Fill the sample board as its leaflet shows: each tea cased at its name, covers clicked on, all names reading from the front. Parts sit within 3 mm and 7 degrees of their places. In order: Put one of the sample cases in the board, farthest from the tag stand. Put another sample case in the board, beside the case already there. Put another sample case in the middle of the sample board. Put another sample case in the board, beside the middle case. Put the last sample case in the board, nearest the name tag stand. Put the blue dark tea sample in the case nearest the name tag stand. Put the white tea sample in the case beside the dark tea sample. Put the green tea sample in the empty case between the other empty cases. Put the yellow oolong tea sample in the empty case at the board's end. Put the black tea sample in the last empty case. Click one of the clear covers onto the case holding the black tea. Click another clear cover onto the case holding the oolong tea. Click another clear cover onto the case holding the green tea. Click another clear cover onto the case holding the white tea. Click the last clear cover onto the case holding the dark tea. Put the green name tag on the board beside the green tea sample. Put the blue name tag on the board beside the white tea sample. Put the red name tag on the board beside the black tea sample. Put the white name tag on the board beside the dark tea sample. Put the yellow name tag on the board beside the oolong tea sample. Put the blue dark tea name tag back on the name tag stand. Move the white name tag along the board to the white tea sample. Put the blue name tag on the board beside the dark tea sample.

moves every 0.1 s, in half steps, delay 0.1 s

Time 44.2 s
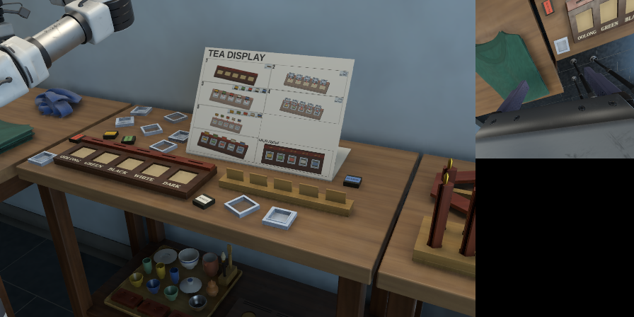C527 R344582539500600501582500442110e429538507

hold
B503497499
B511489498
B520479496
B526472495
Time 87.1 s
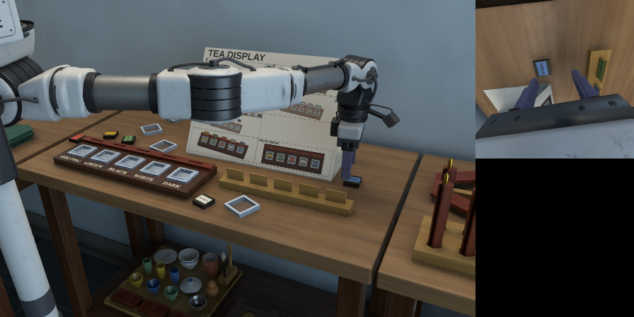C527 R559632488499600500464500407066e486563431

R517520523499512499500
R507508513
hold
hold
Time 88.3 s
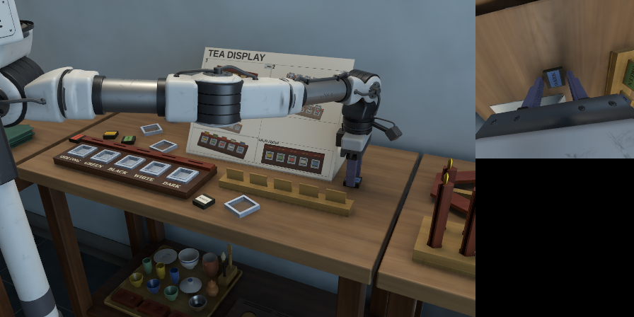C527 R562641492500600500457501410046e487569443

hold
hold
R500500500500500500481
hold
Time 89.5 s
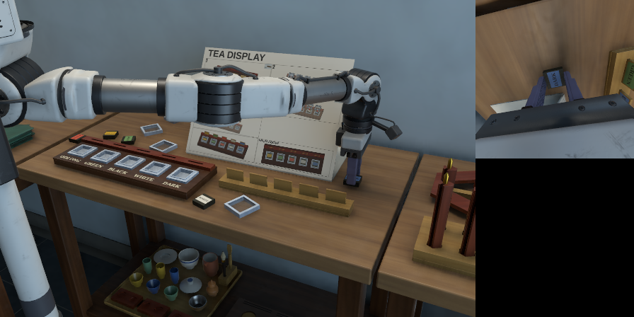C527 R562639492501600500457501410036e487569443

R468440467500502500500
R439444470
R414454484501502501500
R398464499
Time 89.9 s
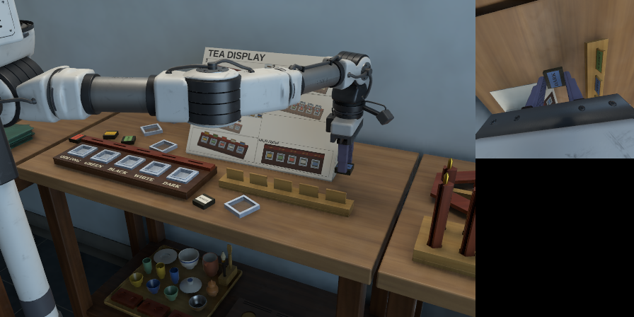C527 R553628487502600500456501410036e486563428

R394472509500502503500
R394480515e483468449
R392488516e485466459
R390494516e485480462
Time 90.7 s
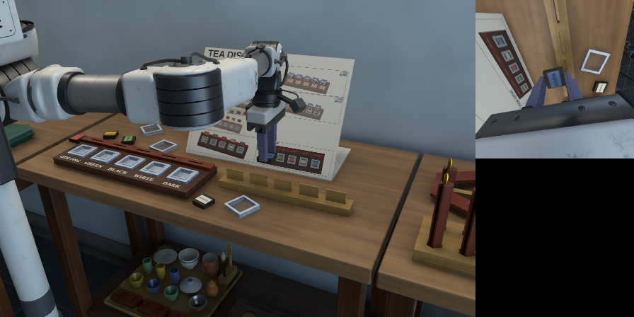C527 R508623491501600500455501411036e479554406

R391498518e497492494
R391498518500502500500e500488503
R392500516e503492509
R392508516500502503500e507502516
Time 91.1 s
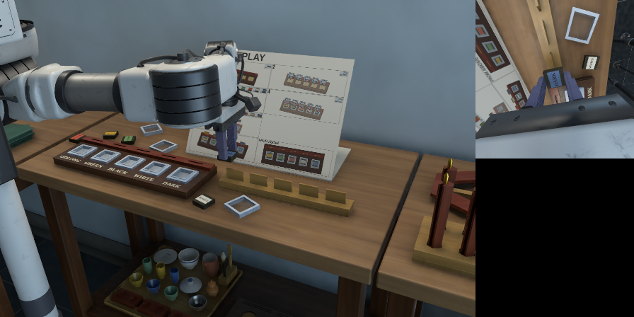C527 R485622495501600500454501411036e479553404

R397518515e510506521
R411528512
R428532510
R453526507
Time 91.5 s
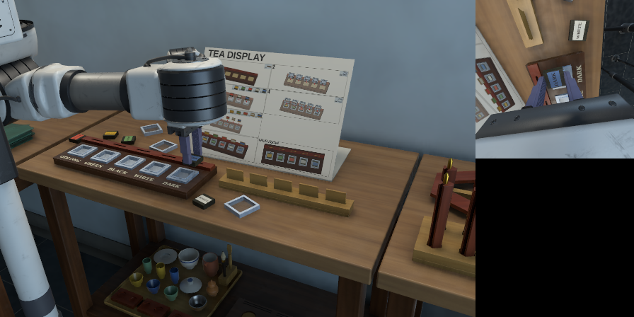C527 R464627498500600500453500412036e480554408

R473518504
R487508501
hold
R500500500
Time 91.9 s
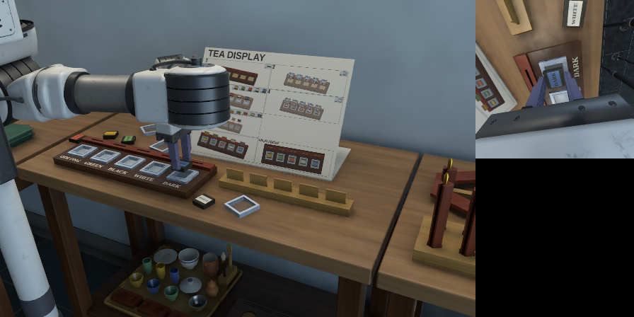C527 R459630498500600500453500411036e482557411

hold
R500502500
R500510500500502500500
R501518499
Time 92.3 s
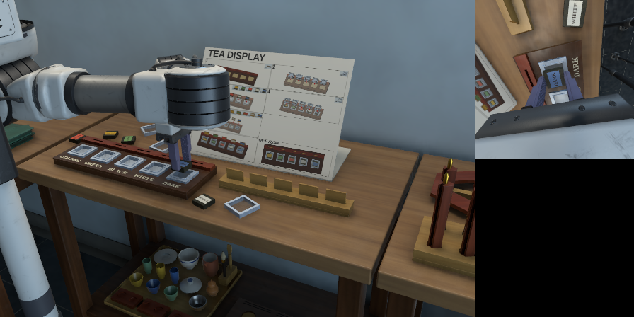C527 R459630498500600500453500412036e482557411

R501520499
R500516500
R500516500
R500514500
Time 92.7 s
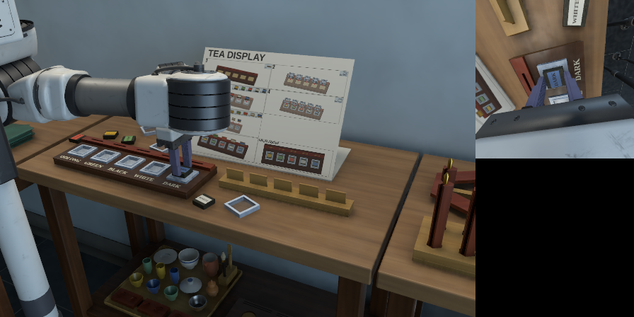C527 R459634498500600500453500412036e482559411

R500508500
hold
hold
R500500500500500500510
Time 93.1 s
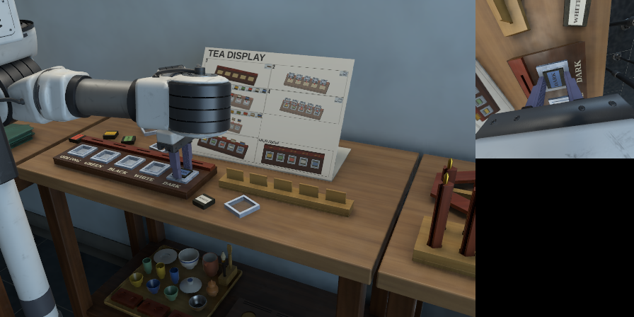C527 R459636498500600500453500412036e482560412

hold
hold
hold
R500498500
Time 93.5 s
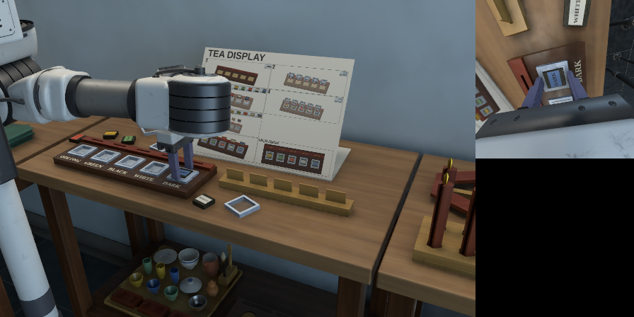C527 R459636498500600500453500412046e482560412

R500486500
R501472496
R516466473500508500500
R534470446500516500500
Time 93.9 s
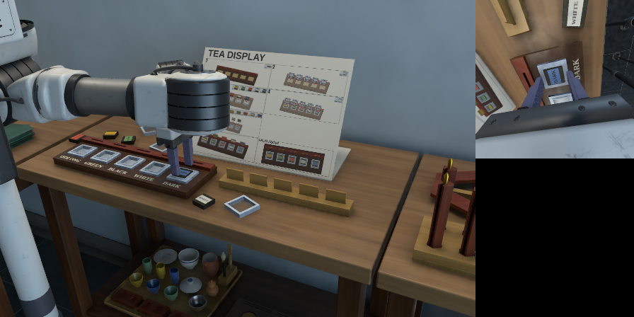C527 R459632497500600501452501412046e482559411

R548484424500520500500e457480413
R553500414500520500500
R544520422500520500500
R534534441499518499500
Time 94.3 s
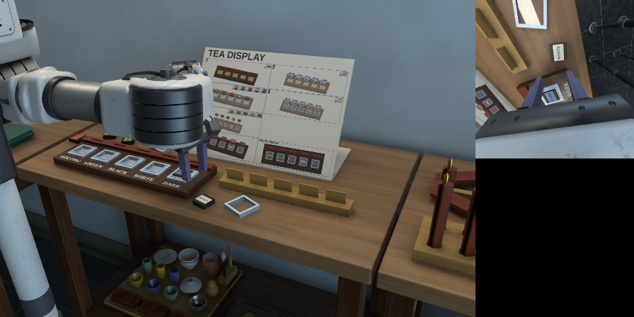C527 R468629483500600501441501419046e473555394

R521534468499514499500
R509526486500510500500
R501514496500506500500
hold
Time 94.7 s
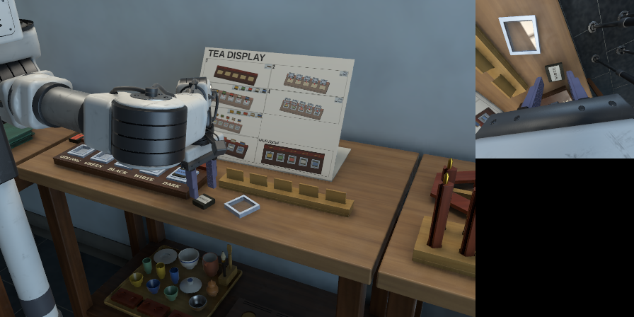C527 R473636475500600501433501426046e468559386

hold
R500510500
R500520500
R500522500
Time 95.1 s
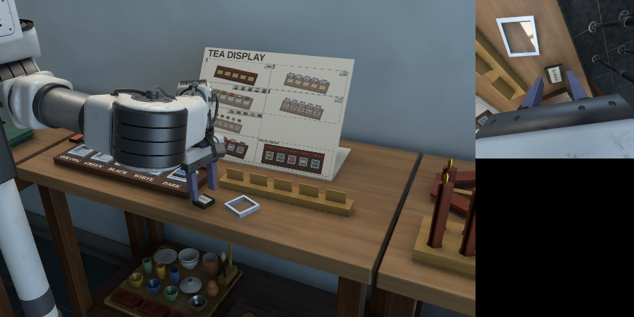C527 R473638475501600500432501426046e468559386

R500518500
R500512500
hold
R500502500
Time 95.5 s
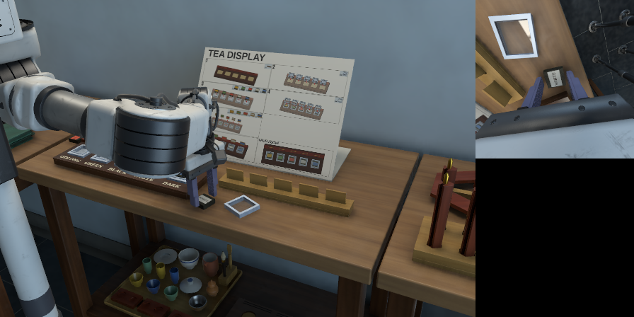C527 R473641475500600500432501426046e468562386

R500502500
hold
hold
R500500500500500500481
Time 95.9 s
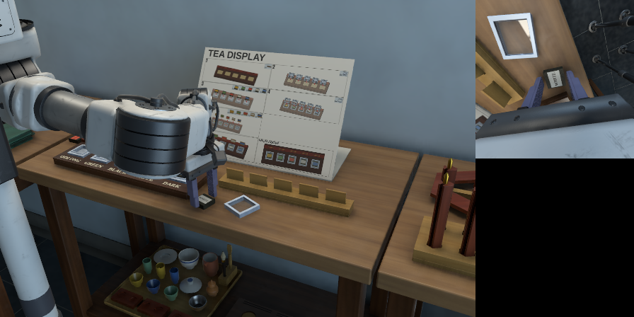C527 R473641475501600500432501426046e468562386

hold
hold
hold
hold
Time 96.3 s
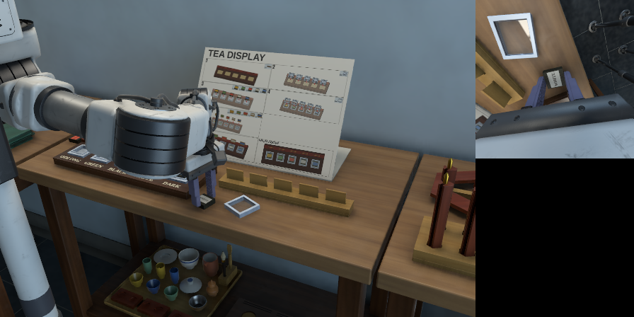C527 R473641475500600500432501426037e468562386

hold
R500498500
R500486500
R499470501
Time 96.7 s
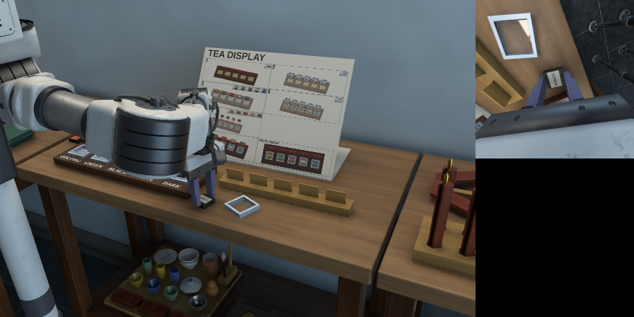C527 R473641475500600500432501426036e468562386

R490450510500496500500
R479438524500490500500
R457442545500486500500e527472538
R439458563500486500500e542478565
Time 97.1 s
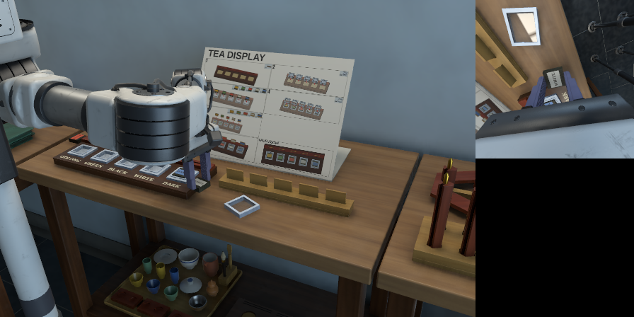C527 R470630478501600501436501423036e469558387

R429478573499486501500e552492587
R426490576499486501500e552502601
R425500577500488500500e548508608
R426504576501488501500e539510611
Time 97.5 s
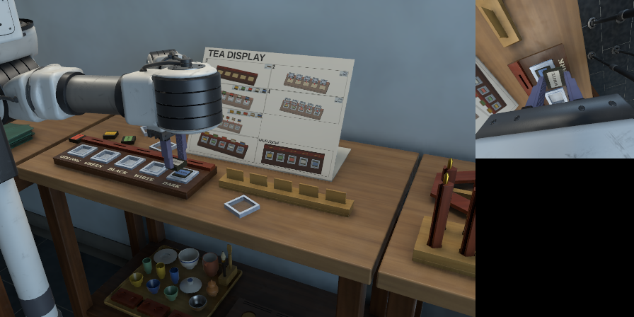C527 R455626494500600500444500417036e479555405

R435510568501488501500
R446516553500488500500
R466518534500490500500
R483518517
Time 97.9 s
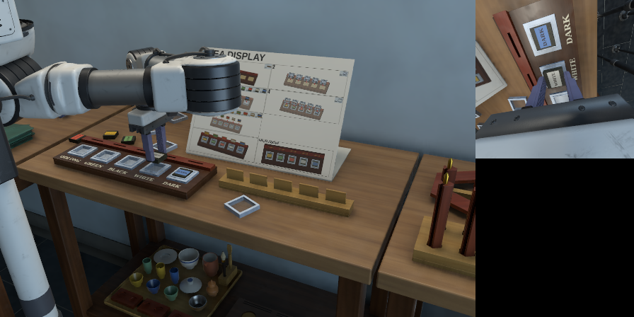C527 R441628507500600500452500413036e486558427

R494510506501498501500
hold
R500500500
hold
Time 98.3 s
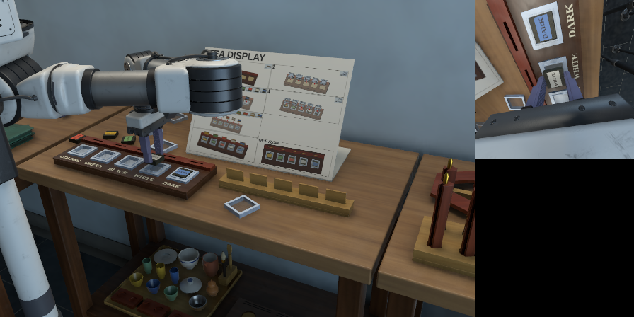C527 R440630508500600500453500412036e486559430

R500502500
R501510499
R500518497
R501520499
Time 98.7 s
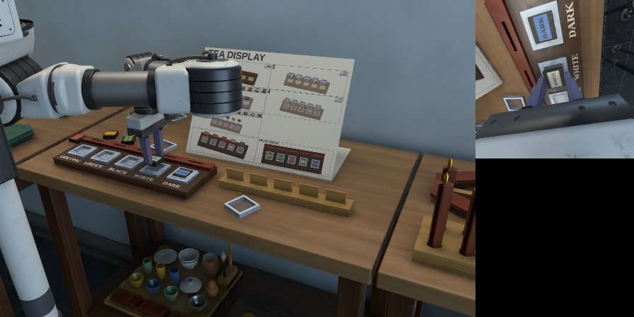C527 R440632508500600500453500412036e486560431

R500518500
R500516500
R500514500
R500508500
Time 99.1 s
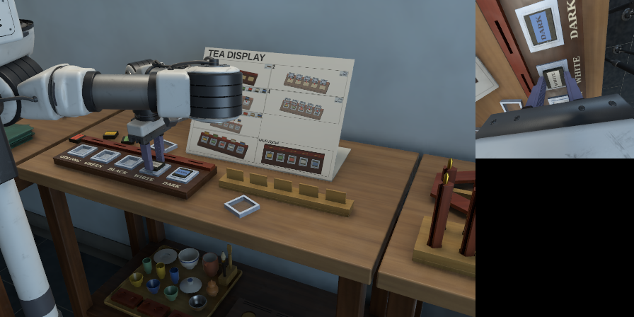C527 R440635508500600500453500412036e486562431

hold
hold
R500500500500500500510
hold
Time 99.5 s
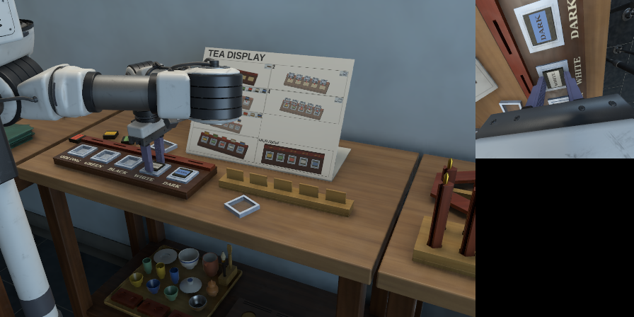C527 R440636508500600500453500412036e486563431

hold
hold
hold
hold
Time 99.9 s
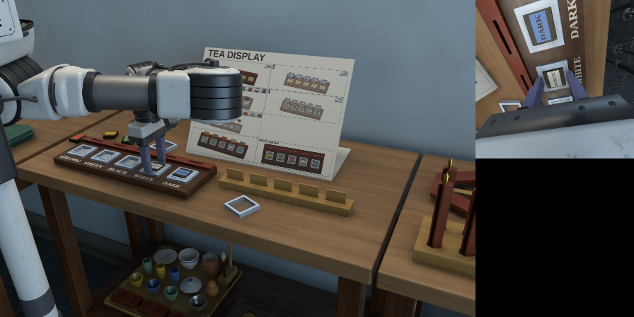C527 R440636508500600500453500412046e486563431

R500492500
R500478500
R493468516500496500500
R479466544500488500500
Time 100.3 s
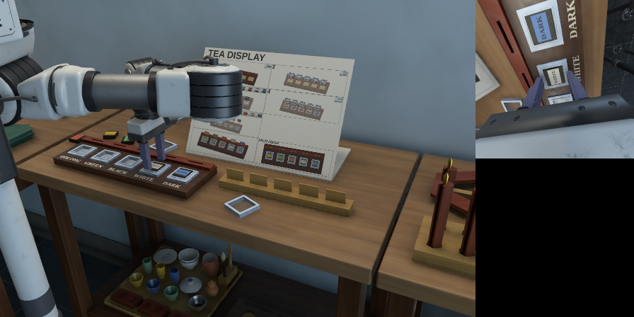C527 R440633508500600500453500412046e486562430

R463474571500480500500
R453484586500478500500e499496616
R450492594500478500500e491498624
R449496596500478500500e482500619
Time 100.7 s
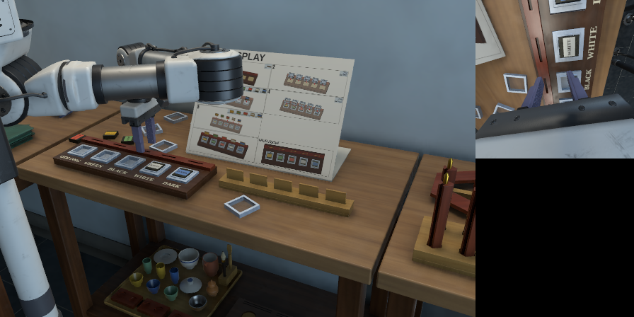C527 R432628524500600500466500406046e487561448

R447500597500476500500e473504617
R449500599503476500500e465502610
R449504596503478500500
R449510596503478500500
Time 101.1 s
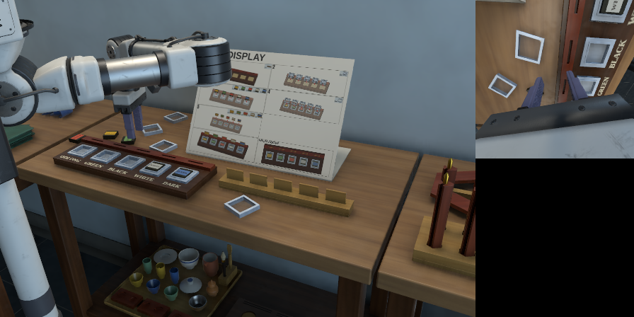C527 R421628545500600500482500402046e481561473

R454522587500478500500
R463534573500480500500e457516570
R476536549503484500500
R489528525503486500500
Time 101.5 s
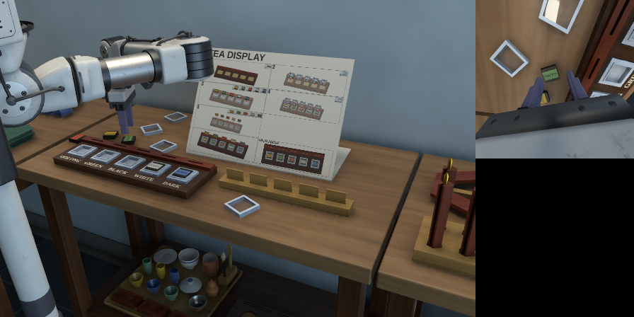C527 R411633562500600500498500400046e471564492

R499518507
R500510500
hold
hold
